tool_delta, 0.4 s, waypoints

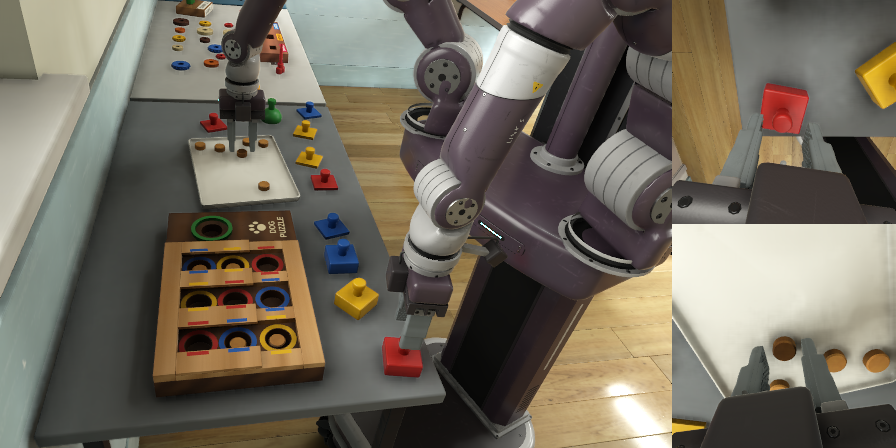R -145 571 1022, 1 100 -1, -98 1 -20, 34. L 165 526 478, 0 100 0, -1 0 100, 40. Base. Camera 603, 7 60 80, 99 -12 0

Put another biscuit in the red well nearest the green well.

R500501510 L500500500 B500500500
